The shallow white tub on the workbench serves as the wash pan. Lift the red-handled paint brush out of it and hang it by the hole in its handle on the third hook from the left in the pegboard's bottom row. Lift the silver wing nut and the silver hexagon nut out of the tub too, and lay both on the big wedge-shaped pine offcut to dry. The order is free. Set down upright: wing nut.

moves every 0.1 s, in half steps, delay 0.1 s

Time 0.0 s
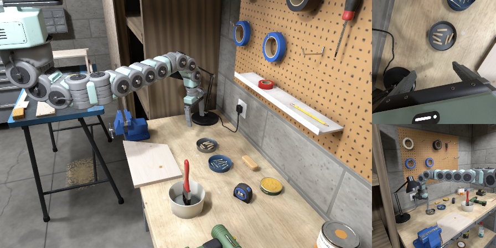C530 R513681574511599501444507418110e467597535

hold
R500496500
R500484500e500484500
R500466500e500466500
R500452502e500454500
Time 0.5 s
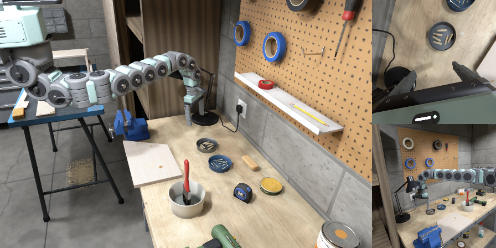C530 R513678574511599501444507418110e467595535

R500446500e500450500
R500448500e502450500
R500452500e500450502
R498456500e500454502
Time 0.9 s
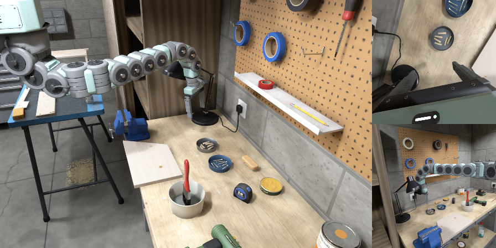C530 R513666574511599501444507418110e467583535

R500454500e500456500
R500460500e502460500
R500474498e500466502
hold
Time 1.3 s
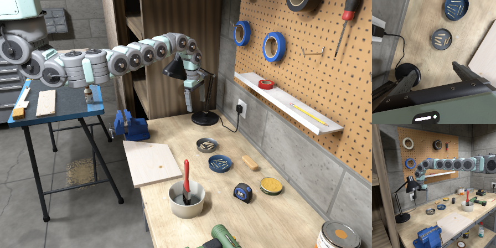C530 R513658574511599501444507418110e467574535

hold
hold
hold
hold
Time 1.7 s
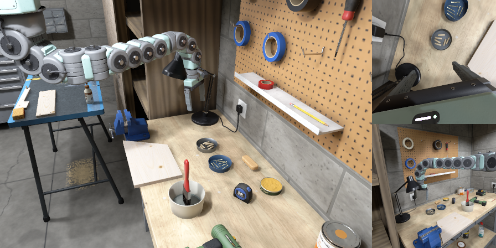C530 R513658574511599501444507418110e467574535

hold
B498497500
B492491500
B484483500
B476474500
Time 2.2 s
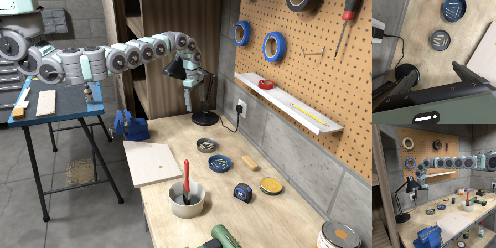C530 R512658571511599501444507418110e466574533

B470467500
B464461500
B460457500
B457454500
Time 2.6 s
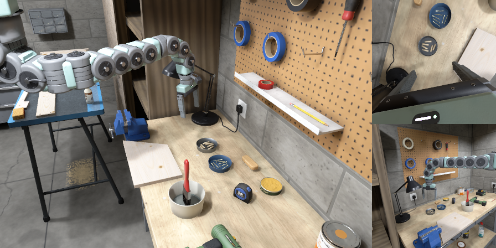C530 R502658549511599501444507418110e456573510

B456452500
B456451500
B457452500
B459455500
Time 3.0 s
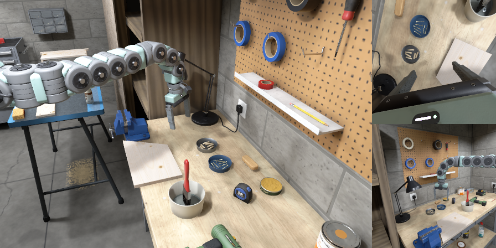C530 R491658523511599501444507418110e444574484

B463460500
B468465500
B474471500
B480479500
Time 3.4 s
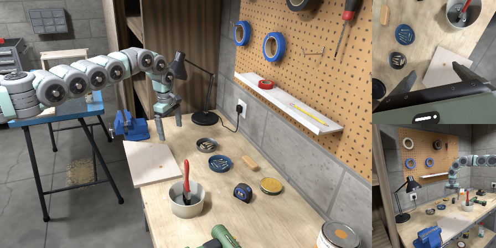C530 R483658505511599501444507418110e437574468

B488487500
hold
hold
hold
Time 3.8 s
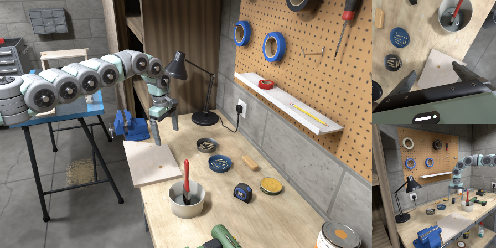C530 R480658499511599501444507418110e434574460

hold
hold
R504496486502494494500
R504494474506488488500
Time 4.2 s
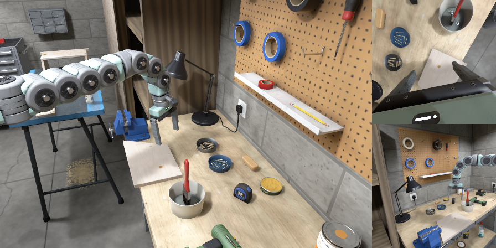C530 R481658499512599502445508417110e433573459

hold
R498500494502496498500
hold
Re486558504
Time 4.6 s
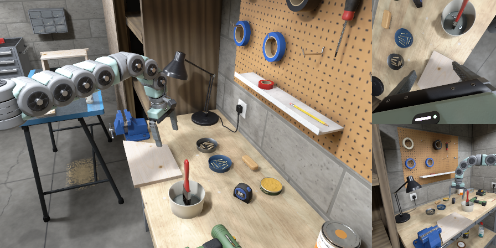C530 R481657496516599505449512415110e432573454

Re484570508
Re482562512
Re486540514
R500502500e486532518
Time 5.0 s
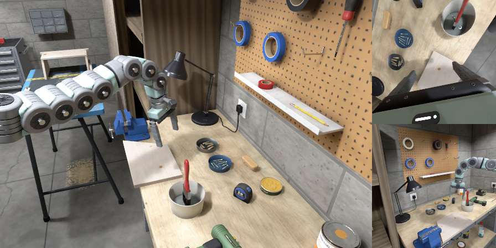C530 R481657496516599505449512415110e429583454

R502500500e488528518
Re488526518
Re488524520
Re488524520
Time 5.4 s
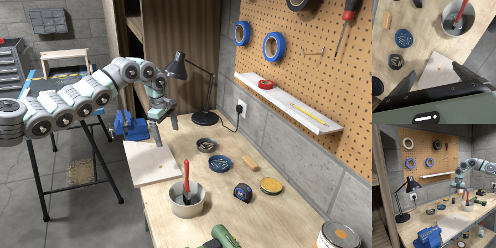C530 R481657496516599505449512415110e427589458

Re490520518
Re494518518
R502498492502496494495
R504498470504486486500e454534490
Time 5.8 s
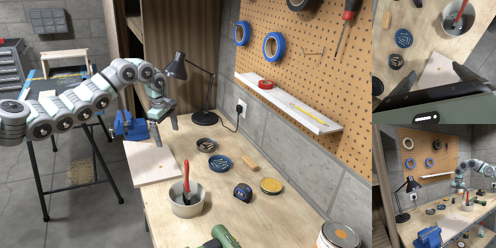C530 R481657496516599505449513415110e425593462

R506494452508478478492e426538480
R510488444510476472500e418534488
R508488442508478470490e416534506
R506494442504478470500
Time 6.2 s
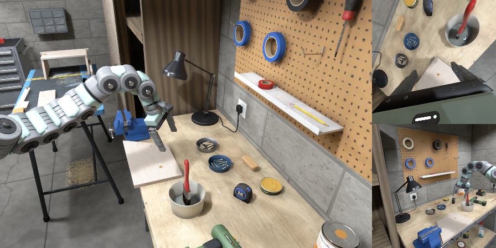C530 R482655486531594515466526410099e412601459

R504498444502480470497
R504498448500482472500
R502500456498486476500
R504502462496488478497
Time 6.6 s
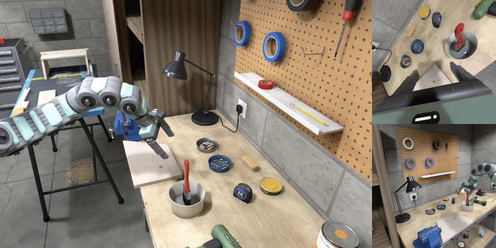C530 R483654475546586523485533407096e398607461

R502500460496488476500e500618452
R506486458494484470500e496620426
R502484456492480464497e484606406
R498492454492480462500e471594394
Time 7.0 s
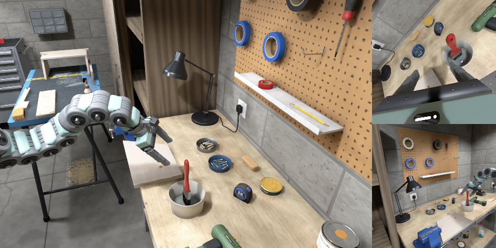C530 R483654465559576526501532405090e394628448

R496500452492482464497e462584390
R496506450490484464500e457576386
R494506448490486464497e451566386
R494508448488488464500e443558386
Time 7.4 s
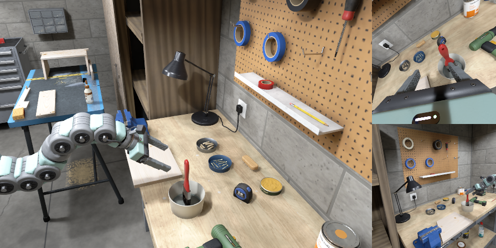C530 R482655456572563528517523404084e388641431

R492512450488488464500e439550390
R490512452486490462500e437542396
R488514456488492466496e438532406
R490512466490492472500e452518418
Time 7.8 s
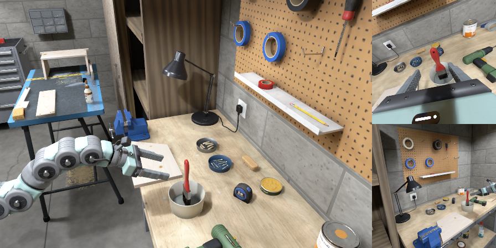C530 R481657445584546528528507404080e377651409

R494510474494494480500e468508436
R498504486e484502462
R500502496500500496500
R500500500
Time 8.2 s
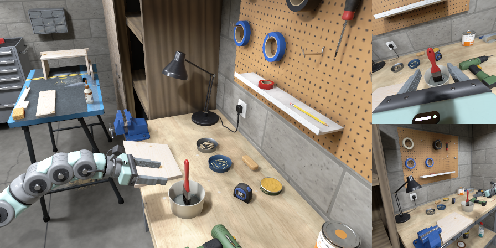C530 R479658441588538529532500405080e370653396

hold
hold
R512506504502500494500e500506494
R528512510506500484500e502514492
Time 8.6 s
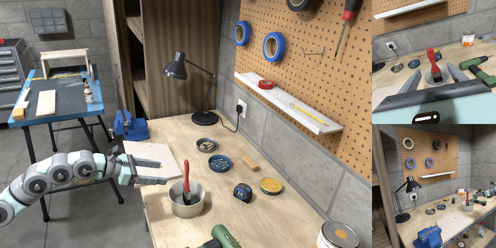C530 R480658441588537529532500405080e369653396

R542518514508500474500e504526500
R552522516510502466497e506540516
R556524520512502462500e508550540
R556526524512500460500
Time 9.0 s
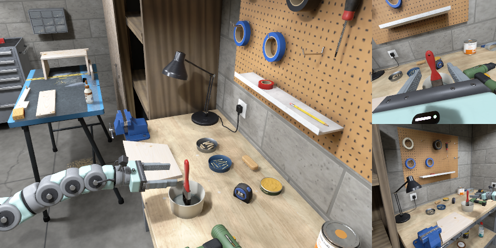C530 R489662444594517530531500405080e371658396

R556526526512500462494
R558524526510500468500e542534586
R558514526510500474497e556516574
R552508526508498480500e562500552
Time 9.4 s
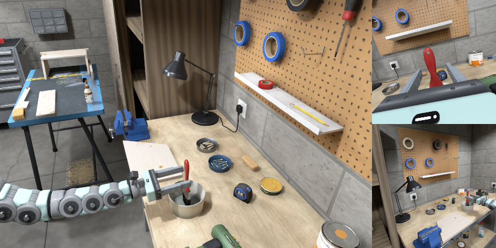C530 R503667450594489531531500405072e380668415

R538502516504498488500
R520502508
R506502502500500500500
hold
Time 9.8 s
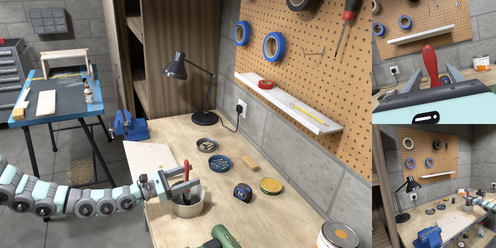C530 R508667452593483531532500405072e386667419

hold
R500502500500500500460
R500502500500500500460
R500500500500500500460
R500498500500500500460
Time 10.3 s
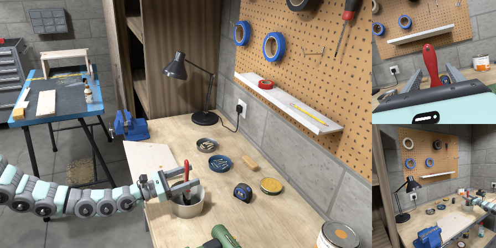C530 R508668452594483531531500405066e386667419

R500500500500500500460
R500502500500500500460
R500500500500500500460
R500500500500500500466
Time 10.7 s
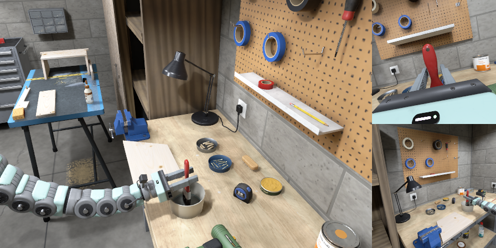C530 R508668452594483531531500405030e386667419

hold
hold
R500496500
R500472500498500502500
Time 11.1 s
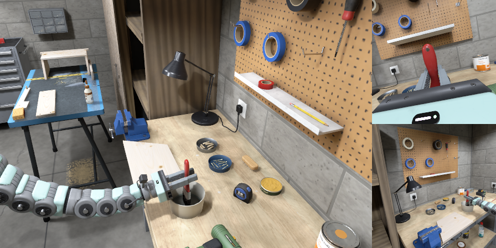C530 R508668452594482531531500405024e386667419

R500444500498500506500
R500416498498500506500
R500398498498500508500
R502384502498502508500
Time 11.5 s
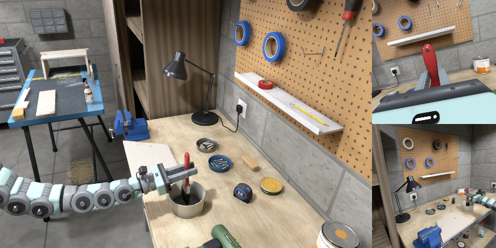C530 R508655451594488532532500405024e385662412

R500384510498502508500
R494396528498502510500
R488404548498502512500e534438498
R482414570498502514500e532442526
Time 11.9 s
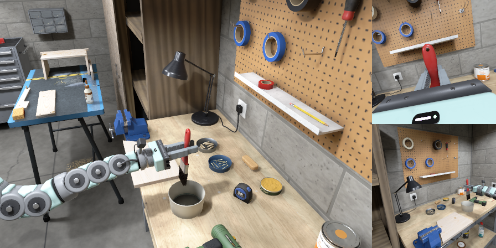C530 R507632455595495532532500405024e391650406

R480422580498500514500e534446546
R480428582498500516500
R478428584498502516500
R478428584498502516500
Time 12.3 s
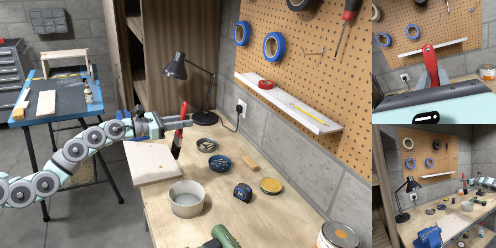C530 R503618470595504531531502405024e397641413

R476426584498502516500e536434586
R478428582498502518500e532432596
R478428584498502518500
R478428584498502516500
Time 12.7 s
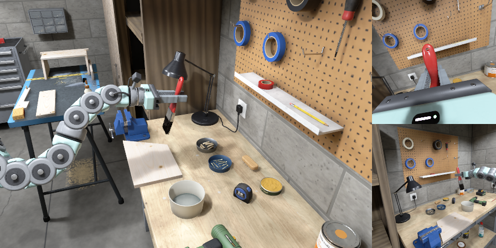C530 R498602489594517530530505405024e405624435

R478428584498502516500
R476426584498502516500
R476430582498502516500
R478438572498500516500
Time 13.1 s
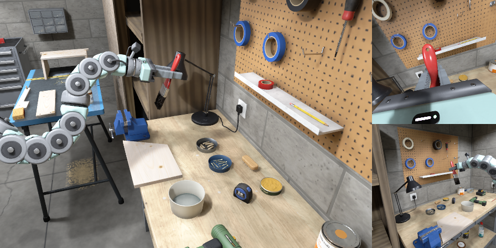C530 R494588504592526529529506404024e408610451

R482446558500500512500
R490470532
R494490512
R498496502500500500500
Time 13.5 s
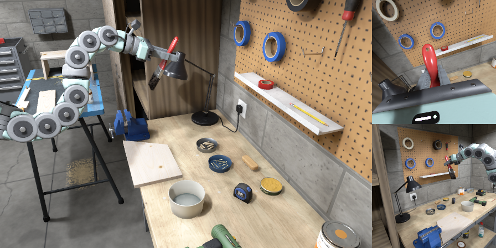C530 R490578517589534529528508404024e407596466

hold
R502498500
hold
hold
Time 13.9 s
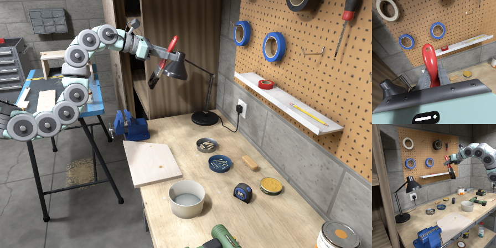C530 R490578517589534529528508404024e407596467

R502498500
hold
hold
hold
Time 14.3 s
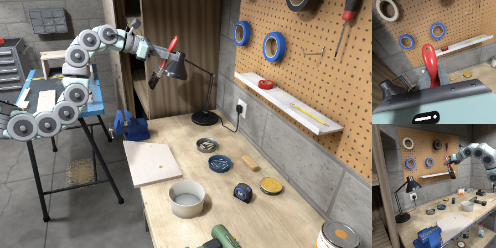C530 R490578517589534529528508404024e407596466

B502498500
B506493500
B511485500
B517477501
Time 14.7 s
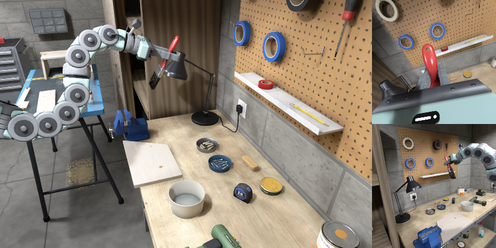C530 R491578516589534529528508404024e409596466

B523469501
B529463501
B533457501
B536452501
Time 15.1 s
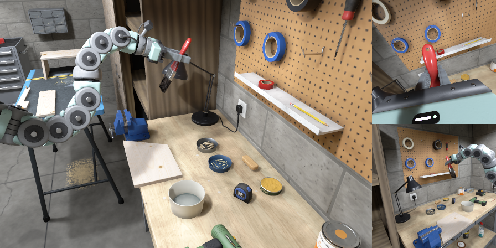C530 R507578506589534529528508404024e427596454

B538449501
B540447501
B540446501
B540446501
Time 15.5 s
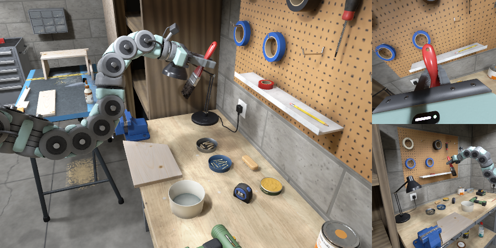C530 R527578493589534529528508404024e444596442

R500500500 B539447501
B538450501
B535454501
B531459501
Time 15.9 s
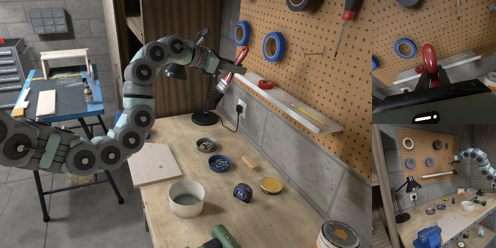C530 R553578475589534530529508405024e473596423

B527465501
B522471501
B516478500
B510486500
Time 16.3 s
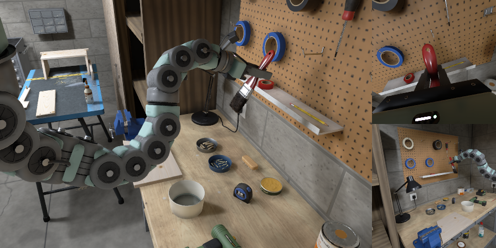C530 R568578466589534530529508405024e487596414

hold
hold
hold
hold
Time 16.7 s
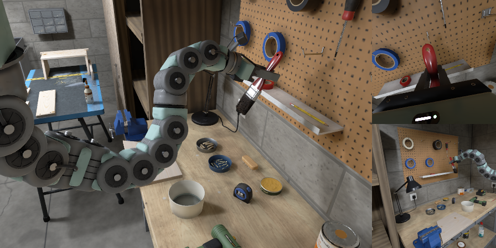C530 R570578464589534530529508405024e488596413

hold
R502496502500502508500
R504494504498504518500
R508488506498508526500
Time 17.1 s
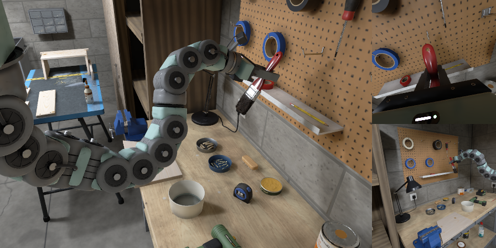C530 R570577464588537529528509404024e488592415

R508492506495510532500
R504484508497510532500
R504486508495508534500
R502488508495508534500
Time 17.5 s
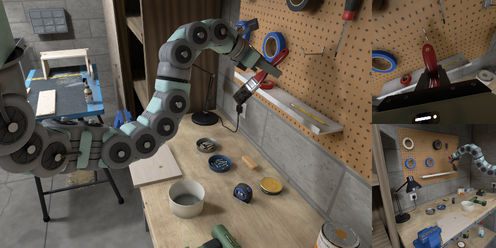C530 R572575466581553524521512403024e489578423

R502486508497508532500
R498490508498508528500
R498492506498506520500
R498494504498504512500
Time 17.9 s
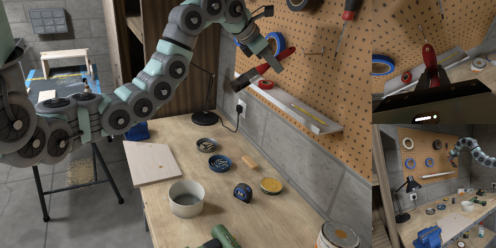C530 R573572467567572518512514402024e488553434

hold
R498500500
hold
hold
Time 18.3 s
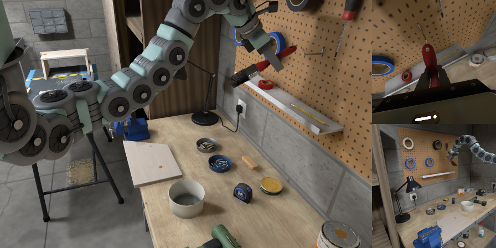C530 R573572467565574517510514401024e487551435

hold
hold
R498502500
R496502500
